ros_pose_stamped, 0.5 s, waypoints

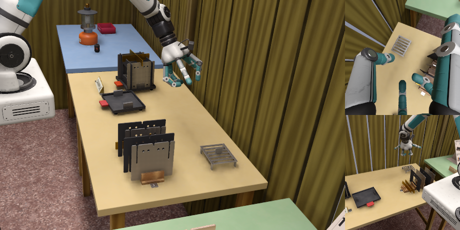R 641 -35 1105, 31 -42 -85, -72 49 -50, 52, tips 0 -41 143, 113 -37 129, 18 24 133, -18 24 133, -113 -37 129. Base. Camera -4 -1126 1637, 42 78 -47, 89 -45 7
pose: {position: {x: 0.6407, y: -0.0347, z: 1.1050}, orientation: {x: -0.429, y: 0.861, z: -0.269, w: 0.044}}
gripper: {position: 0.0516}
thumb: {thumb_x: 0.0000, thumb_y: -0.0413, thumb_z: 0.1431}
index: {index_x: 0.1127, index_y: -0.0368, index_z: 0.1293}
middle: {middle_x: 0.0176, middle_y: 0.0243, middle_z: 0.1332}
ring: {ring_x: -0.0177, ring_y: 0.0243, ring_z: 0.1332}
little: {little_x: -0.1127, little_y: -0.0367, little_z: 0.1292}
base: {forward: 0.0000, left: 0.0000, turn_left: 0.000}

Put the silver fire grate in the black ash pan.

pose: {position: {x: 0.6725, y: -0.0712, z: 1.0646}, orientation: {x: -0.294, y: 0.938, z: -0.176, w: 0.057}}
gripper: {position: 0.0225}
thumb: {thumb_x: 0.0000, thumb_y: -0.0234, thumb_z: 0.1331}
index: {index_x: 0.1127, index_y: -0.0368, index_z: 0.1294}
middle: {middle_x: 0.0094, middle_y: 0.0125, middle_z: 0.1327}
ring: {ring_x: -0.0093, ring_y: 0.0125, ring_z: 0.1327}
little: {little_x: -0.1127, little_y: -0.0368, little_z: 0.1294}
base: {forward: -0.0001, left: 0.0002, turn_left: 0.000}
